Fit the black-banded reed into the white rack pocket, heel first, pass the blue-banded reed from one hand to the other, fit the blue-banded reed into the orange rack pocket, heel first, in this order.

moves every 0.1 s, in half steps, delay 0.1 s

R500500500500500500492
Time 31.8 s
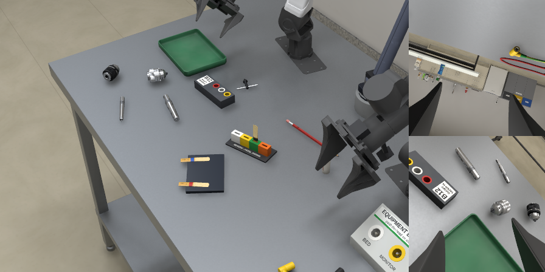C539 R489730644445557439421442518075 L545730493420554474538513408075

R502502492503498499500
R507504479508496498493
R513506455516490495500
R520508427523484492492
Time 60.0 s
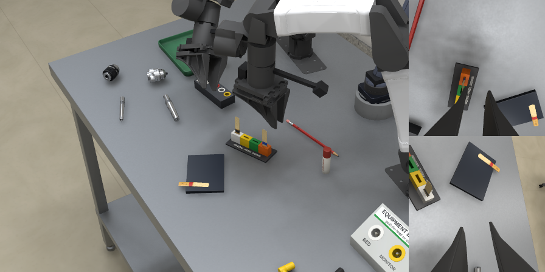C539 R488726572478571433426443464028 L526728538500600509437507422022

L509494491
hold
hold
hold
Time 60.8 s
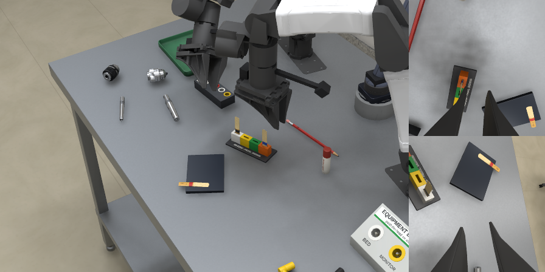C539 R488726572478571433426443464028 L527728536501600509437507422022

hold
hold
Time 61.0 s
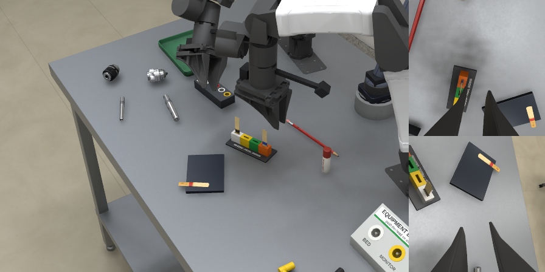C539 R488726572478571433426443464028 L527728536501600509437507422022

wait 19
R506498506
done
